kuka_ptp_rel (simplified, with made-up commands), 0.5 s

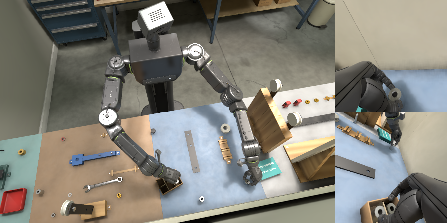R joints 84 17 -92 56 110 -50 -31, 645 -12 70, -5 7 -100, 48 88 4, 19, tips 13 16 105, 13 59 105, 6 37 56, -8 36 49, -18 35 45. L joints 65 35 -55 46 49 -48 52, 739 360 37, 22 -30 -93, -82 -57 -2, 11, tips 13 -22 104, 13 -55 105, 6 -37 55, -8 -34 50, -18 -33 45. Torso joints 700. Base. Camera 828 -27 1098, -48 4 -88, 17 98 -5

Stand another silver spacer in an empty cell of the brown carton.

R: PTP_REL {A1 0.04, A2 -0.01, A3 0.03, A4 0.04, A5 -0.05, A6 -0.04, A7 0.09}
R: GRIP(14.6)
R: SET_thumb({thumb_x 0.0, thumb_y 1.0, thumb_z 0.0})
R: SET_middle({middle_x -0.2, middle_y 0.1, middle_z 2.3})
R: SET_ring({ring_x 0.1, ring_y -0.6, ring_z 3.1})
R: SET_little({little_x 0.0, little_y -1.0, little_z 1.5})
L: GRIP(0.0)
L: SET_ring({ring_x 0.1, ring_y -1.3, ring_z -1.0})
L: SET_little({little_x -0.2, little_y -0.9, little_z -0.9})
